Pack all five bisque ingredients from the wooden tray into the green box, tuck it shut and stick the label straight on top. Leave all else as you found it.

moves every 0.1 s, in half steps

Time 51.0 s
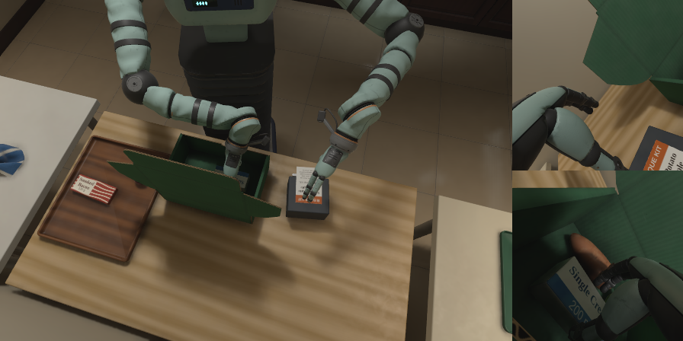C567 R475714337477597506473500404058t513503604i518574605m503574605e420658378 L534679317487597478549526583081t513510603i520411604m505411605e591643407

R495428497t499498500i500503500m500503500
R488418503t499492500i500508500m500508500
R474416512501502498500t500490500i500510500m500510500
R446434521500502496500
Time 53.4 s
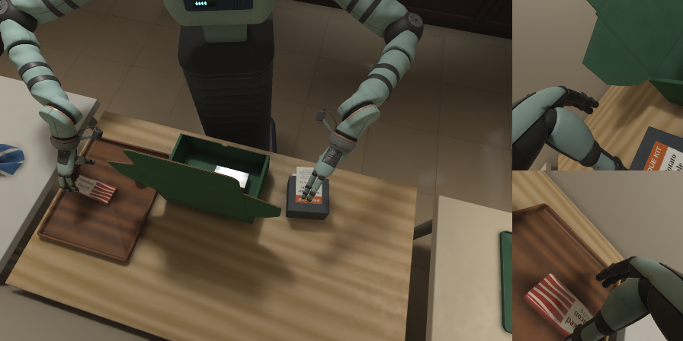C567 R369701332499600501466501406079t513493604i518585605m503585605e342635416 L534679317487597478549526583081t513510603i520411604m505411605e591643407

R467520485
R486512493
hold
hold
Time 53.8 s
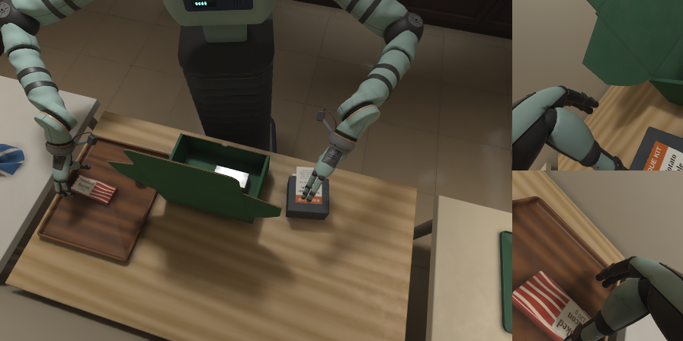C567 R364704329500600500465500406079t513493604i518585605m503585605e343637416 L534679317487597478549526583081t513510603i520411604m505411605e591643407

hold
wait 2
R502496501
R504496502
hold
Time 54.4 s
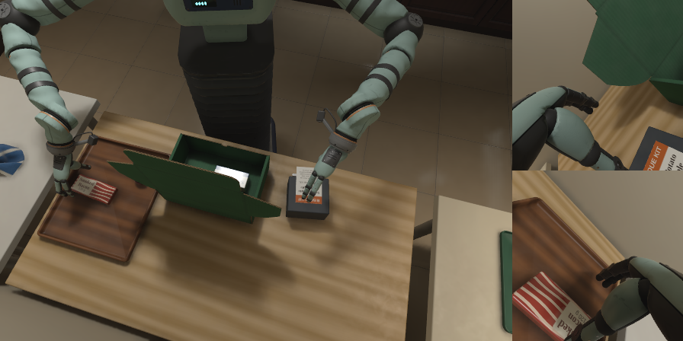C567 R365704329500600500465500406079t513493604i518585605m503585605e343637416 L534679317487597478549526583081t513510603i520411604m505411605e591643407

hold
hold
R505518504498502499500
R509540504498504499500e510522489
R509552504500504500500e512528488
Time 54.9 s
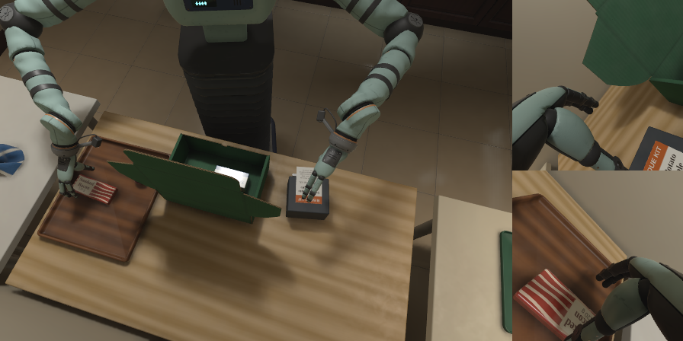C567 R366709329500600500464500407079t513493604i518585605m503585605e344639415 L534679317487597478549526583081t513510603i520411604m505411605e591643407

R505554504e514538493
R503548504500502500500
R503538504
R501528503
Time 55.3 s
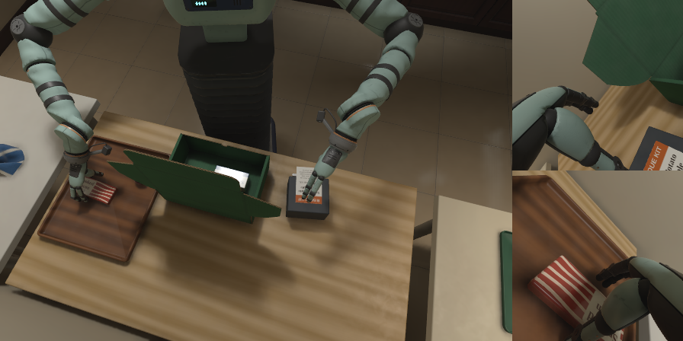C567 R366719330500600500463500407079t513493604i518585605m503585605e346646414 L534679317487597478549526583081t513510603i520411604m505411605e591643407

R501520503
R501510503
hold
hold
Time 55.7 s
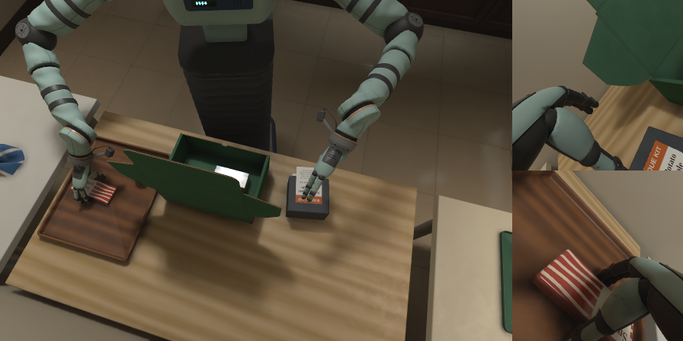C567 R366723330500600500463500407079t513493604i518585605m503585605e347648414 L534679317487597478549526583081t513510603i520411604m505411605e591643407

Rt500503500i500496500m500497500
Rt500509500i500491500m500492500
Rt500512500i500488500m500488500
Rt500511500i500489500m500488500
Rt499502500i500499500m500493500
